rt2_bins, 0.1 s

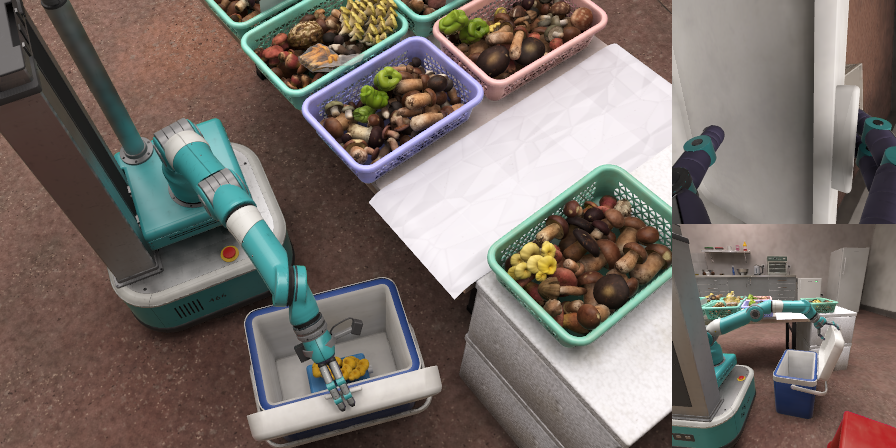R 193 -685 508, 11 -71 -69, -10 -70 71, 87, tips 0 -52 122, 10 50 123, -10 50 123. Camera 131 -1092 1773, 12 51 -85, 93 -37 -8

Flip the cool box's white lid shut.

0 128 128 128 128 128 128 43 128 128 128 128 128 128 128 128 128
